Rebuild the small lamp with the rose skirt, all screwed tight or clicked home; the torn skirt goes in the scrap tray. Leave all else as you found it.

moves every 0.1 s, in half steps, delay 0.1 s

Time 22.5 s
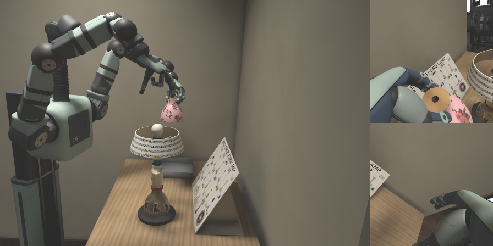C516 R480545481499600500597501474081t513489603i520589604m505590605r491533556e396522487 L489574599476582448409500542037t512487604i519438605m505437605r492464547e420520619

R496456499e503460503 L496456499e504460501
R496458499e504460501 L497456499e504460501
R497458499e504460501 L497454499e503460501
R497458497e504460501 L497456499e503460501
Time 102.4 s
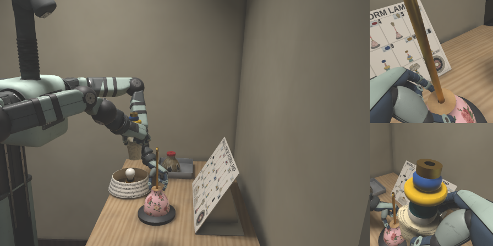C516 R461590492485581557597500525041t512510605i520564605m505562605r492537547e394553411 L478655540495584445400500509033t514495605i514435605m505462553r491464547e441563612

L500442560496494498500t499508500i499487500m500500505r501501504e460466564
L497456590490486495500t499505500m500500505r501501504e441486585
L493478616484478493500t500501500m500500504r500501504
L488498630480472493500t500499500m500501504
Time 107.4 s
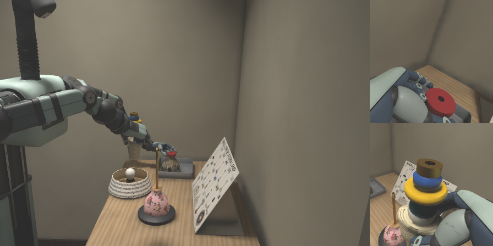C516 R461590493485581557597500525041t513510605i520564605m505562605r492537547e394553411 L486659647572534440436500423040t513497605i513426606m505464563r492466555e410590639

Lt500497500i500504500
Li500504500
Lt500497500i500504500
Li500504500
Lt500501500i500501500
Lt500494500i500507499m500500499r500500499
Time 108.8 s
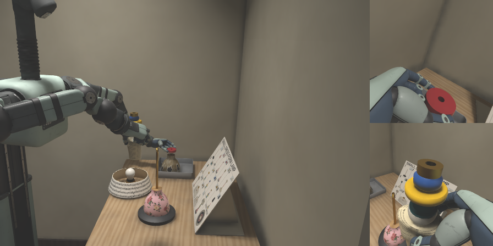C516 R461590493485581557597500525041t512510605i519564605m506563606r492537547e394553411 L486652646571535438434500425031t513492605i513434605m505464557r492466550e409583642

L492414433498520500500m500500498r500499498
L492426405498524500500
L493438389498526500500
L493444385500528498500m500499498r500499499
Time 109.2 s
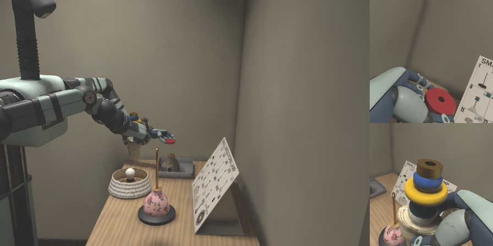C516 R461590493485581557597500525041t512510605i519564605m506563606r492537547e394553411 L485635631561534429424499435031t513492605i513434605m505464554r492465548e395570650

L493446387500528498500
L493448389500526500500
L491448389500526500500
L491448389500526500500
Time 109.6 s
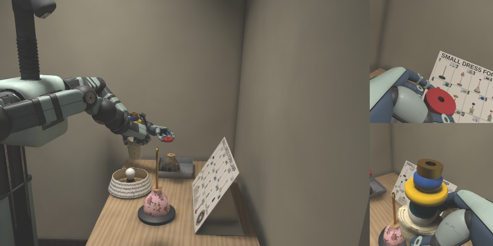C516 R461590493485581557597500525041t512510605i519564605m506563606r492537547e394553411 L483624606546534418413500451031t513492605i513434605m505463553r492464548e385570652

L491450389500528500500
L493450389500528500500
Rt503519497i500491498m499491497 L493450389500526500500
L491450389500524500500
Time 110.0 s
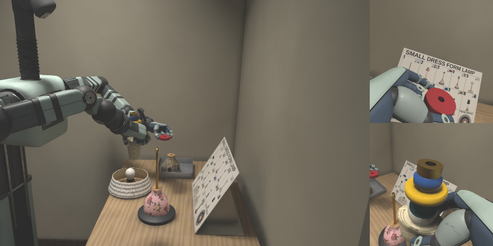C516 R461590493485581557597500525041t512510605i519564605m506563606r492537547e394553411 L481613582529534411405500470031t513492605i513434605m505463553r492464548e389569652

L491450387500526500500
L491456391500528500500
L493466393500528500500e580476469
L492480397500528500500
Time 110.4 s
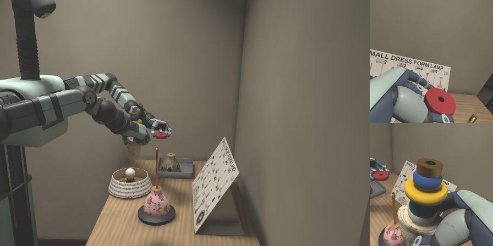C516 R461590493485581557597500525041t513510605i520564605m505562605r492537547e394553411 L479604558510535407401500489031t513492605i513434605m505463553r492464548e402563648

L494496405500528500500
L494508428498524500500
L496522462500514500500
L495522486
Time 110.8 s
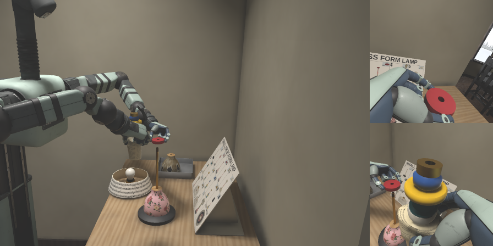C516 R461590492485581557597500525041t513510605i520564605m505562605r492537547e394553411 L478604540493534406400500508031t513492605i513434605m505463553r492464548e417560639

L496510498
hold
hold
hold
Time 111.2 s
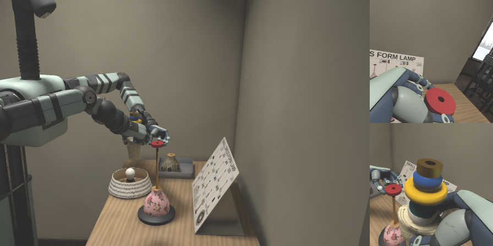C516 R461590493486581557597500525041t513510605i520564605m505562605r492537547e394553411 L477607539492535407400500509031t513492605i513434605m505463553r492464548e420561638

hold
L498500500
L496502502
Rt501519497m500492498 L496504502
L496506502
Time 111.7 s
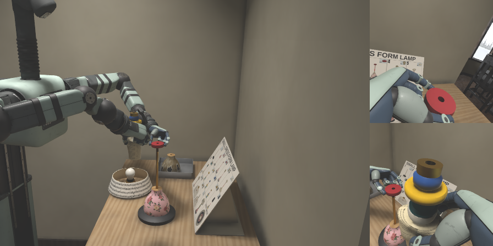C516 R461590493485581557597500525041t513510605i520564605m505562605r492537547e394553411 L477607539492535407400500508031t513492605i513434605m505463553r492464548e420561638

L496508502
L498508500
L498508500
L498508500
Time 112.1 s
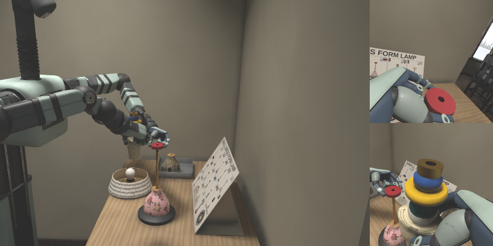C516 R461590493485581557597500525041t513510605i520564605m505562605r492537547e394553411 L477609539492534406400500508031t513492605i513434605m505463553r492464548e420561637

L496510500
L496508500
L498506500
hold
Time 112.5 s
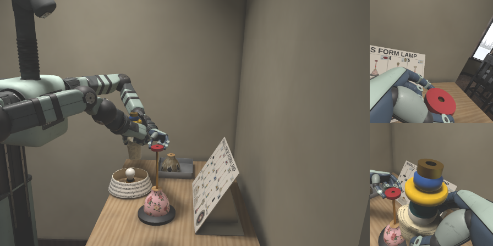C516 R461590493485581557597500525041t513510605i520564605m505562605r492537547e394553411 L477611539492535407400500508031t513492605i513434605m505463553r492464548e421562637

L498500500
hold
hold
L498514500
L498534500502500502500
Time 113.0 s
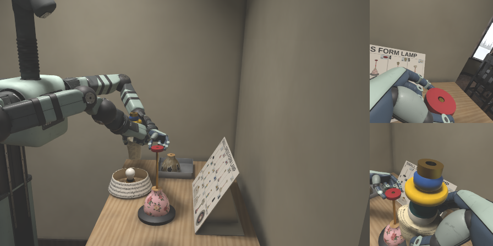C516 R461590493485581557597500525041t513510605i520564605m505562605r492537547e394553411 L477612539492534406400500508031t513492605i513434605m505463553r492464548e421563637

L498552500502500504500
L498564500
L496580500502500502500
L496592500
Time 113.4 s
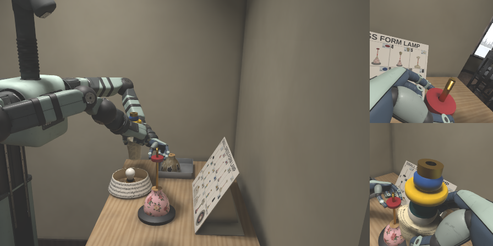C516 R461590493485581557597500525041t513510605i520564605m505562605r492537547e394553411 L477624539491535407400498509031t513492605i513434605m505463553r492464548e425567634

L498598500
L498596500
L496584500
L496564500
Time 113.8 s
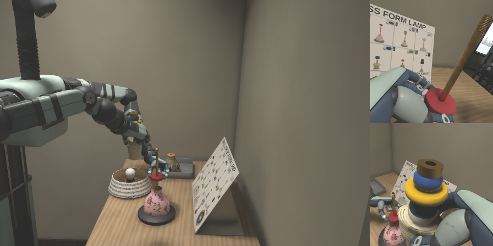C516 R461590493485581557597500525041t513510605i520564605m505562605r492537547e394553411 L477645539491536407400497509031t513492605i513434605m505463553r492464548e430578626

L496544500
L498528502
L498512502
L498502500e496506502
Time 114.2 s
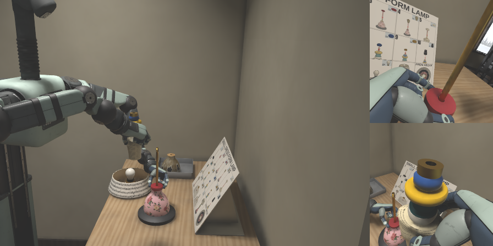C516 R461590493485581557597500525041t513510605i520564605m505562605r492537547e394553411 L477654539491535407400497508031t513492605i513434605m505463553r492464548e431586621

hold
hold
L498500502t501486498i501513498r500500499
Lt500495500i500504500r500500499
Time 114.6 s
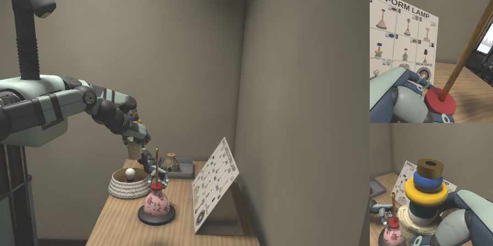C516 R461590493485581557597500525041t513510605i520564605m505562605r492537547e394553411 L477654539491536407400497508031t513492605i513434605m505463553r492464548e430587622

L498498504t500501500i500499500r500500501
Lr500500501
L500498504t500501500
R498498504 L500496508t500501500i500499500
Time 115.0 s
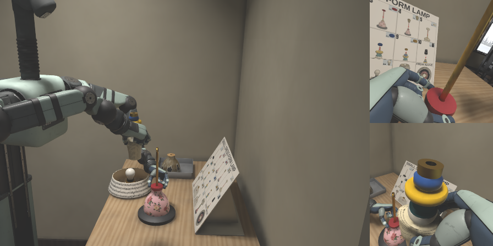C516 R461590493485581557597500525041t513510605i520564605m505562605r492537547e394553411 L477654540491536407400497508034t513494605i513432605m505463553r492464548e430587622

R503498514500502500500 L499492514t500503500i500497500
R508498531500506500500 L499488524t500506500i500492500m500501503r500501502
R517498553500510500500 L501478546498502500500t500506500i500491500m500500505r500501504
R524500574500512500500 L500462568494502500500m500500505r500501505
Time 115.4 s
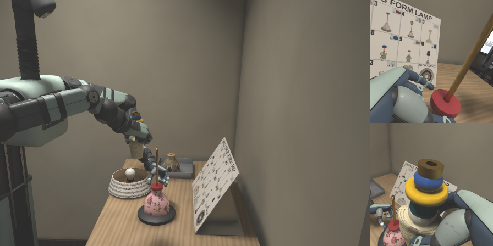C516 R463590497487581558598500522041t513510605i520564605m505562605r492537547e397552412 L477653544491536407400497508040t513498605i513427605m505463554r492465549e429586624

R527500588500514502500 L485442573486506501500t499500500m500500505r500501505
R528500592502516502500e570492568 L470424566478512503500m500500505
R530500592502516500500e568496574 L459412554472514502500r500501502
R529502590500516500500e563492582 L453410541468516502500r500500501
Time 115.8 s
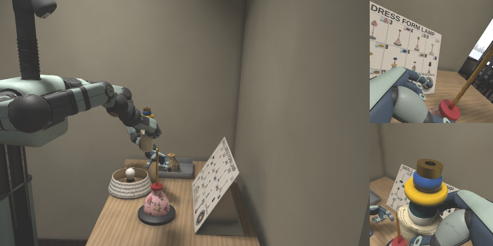C516 R470590516492580559599501511041t513510605i520564605m505562605r492537547e410549424 L474639559485524404401497515044t512500605i513422605m505463561r492466554e422578634

R527500582500514500500 L456418533470516502500r500500501
R524504572502512500500 L462430530476514503500
R515512545502510500500 L473448520482510503500
R505520520 L481464511488506501500
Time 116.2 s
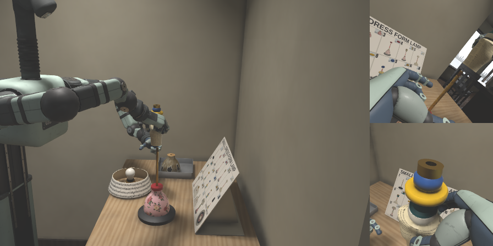C516 R476592533498580560600502502041t513510605i520564605m505562605r492537547e421547441 L465622566475504403403499525044t512499605i513422605m505463562r492466555e412574642

R500514502 L488482501494504500500
hold
hold
R496498500
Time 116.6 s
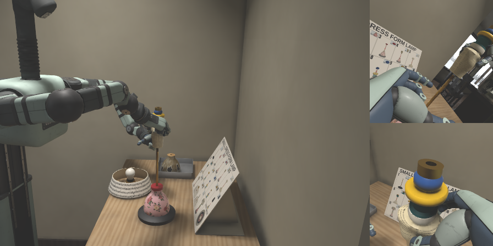C516 R477594535498580560600502500041t513510605i520564605m505562605r492537547e423549444 L463619567473500404404500527044t512499605i513422605m505463562r492466555e410573644

hold
hold
hold
hold
R494496498
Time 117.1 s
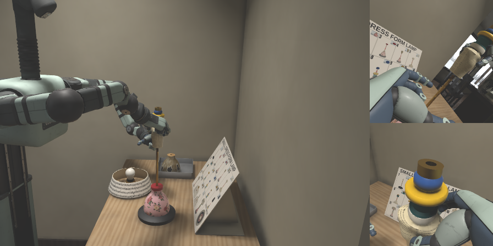C516 R476594535498580560600502500041t513510605i520564605m505562605r492537547e423549444 L463619567473500404404500527044t512499605i513422605m505463562r492466555e410573643

hold
hold
R498498498
hold
R500498496
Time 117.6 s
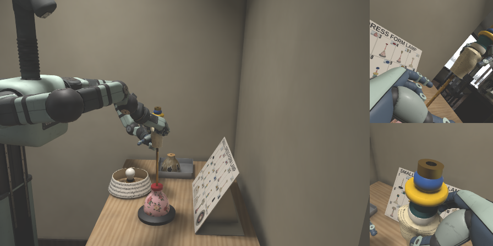C516 R476594535498580560600502500041t513510605i520564605m505562605r492537547e423549444 L463619567473500404404500527044t512499605i513422605m505463562r492466555e410573643

R500498496
R498502496
R496506498
R496508498
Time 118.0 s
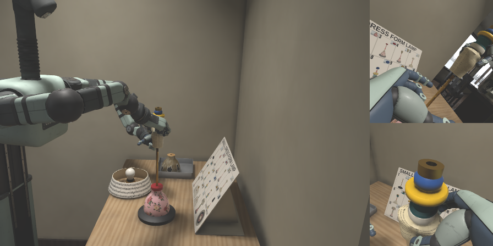C516 R477595535498580560600502500041t513510605i520564605m505562605r492537547e423549444 L463619567473500404404500527044t512499605i513422605m505463562r492466555e410573643

R498506498
R498506498
R496508498
R496508498
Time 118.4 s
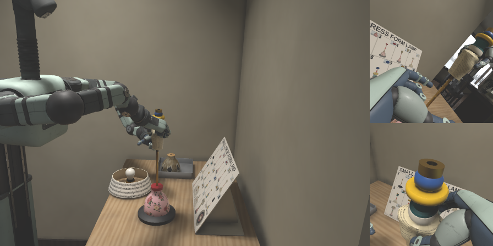C516 R477596535498580560600502501041t513510605i520564605m505562605r492537547e423550444 L463619567473500404404500527044t512499605i513422605m505463562r492466555e410573643

R498504498
R498500498
hold
hold
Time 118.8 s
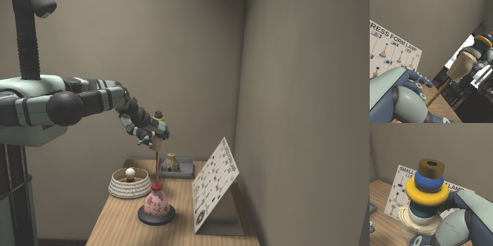C516 R477598535498580560600502501041t513510605i520564605m505562605r492537547e423551444 L463619567473500404404500527044t512499605i513422605m505463562r492466555e410573643

R498512498 L494504506510500503500
R498530498500500498500 L491510513522500505500
R496548498e506536500 L487518521538500508500
R496558498e506544500 L480528529551502511500
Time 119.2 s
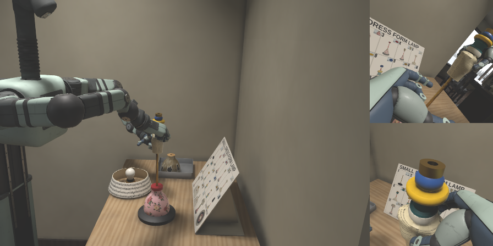C516 R477601535498580560600501501041t513510605i520564605m505562605r492537547e424553443 L463621569473507404404496527044t512499605i513422605m505463562r492466555e407570645

R498560498498500498500e508542504 L476534533559502512500
R498554498 L474536532561504514500
R498548498 L474538534563504514500
R498540498t503519497i500492499m499491497 L476538535565504516500
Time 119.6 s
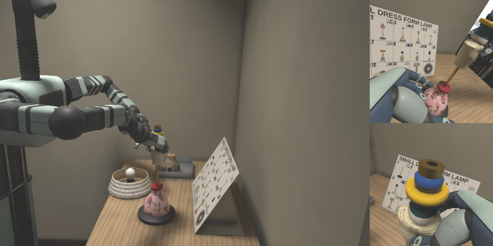C516 R476614535499581559600501501041t513510605i520564605m505562605r492537547e424561443 L458629576470542414405478523044t512499605i513422605m505463562r492466555e394567651

R498536498 L476540533565504516500
R498532498 L476540533563504514500
R498534498 L476540533563504514500
R498534498 L478538533563502514500
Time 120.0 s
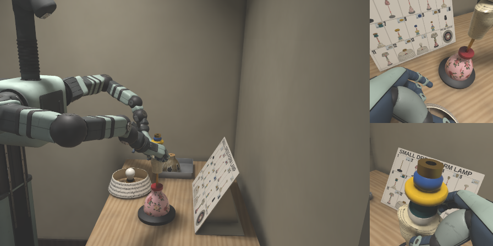C516 R476623535499581559600501501041t514509605i521564605m505562605r492537547e425566444 L454638585462572443409460509044t512499605i513422605m505463562r492466555e396565650

R498536498 L478538531561502514500
R500536498 L480536529557502512500e585470453
R498534498 L483528523544502509500
R498532498 L487518513528502506500
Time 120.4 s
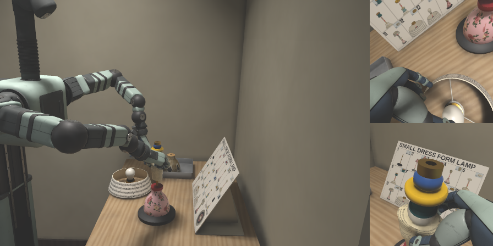C516 R476631535499580559600501501041t514509605i521564605m505562605r492537547e425571444 L449647593454586479413451490044t512499605i513422605m505463562r492466555e411557643

R498528498e498526506 L492508506514502505500
R498522498t501519497i499492499m500493498 L496502502506500502500
R498512498
hold
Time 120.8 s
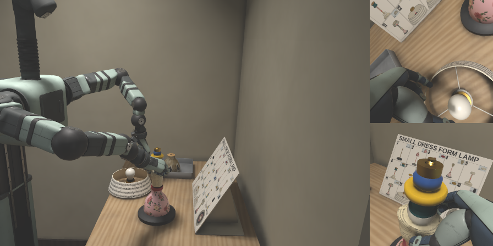C516 R476637535499581559600501501041t514509605i521564605m505562605r492537547e424575445 L448650595451586491415450485044t512499605i513422605m505463562r492466555e418555639

hold
hold
Lt500501500i500499500m500500501
Lt500503500i501496500m499500510
L498498498t500507500i504492500m499489530
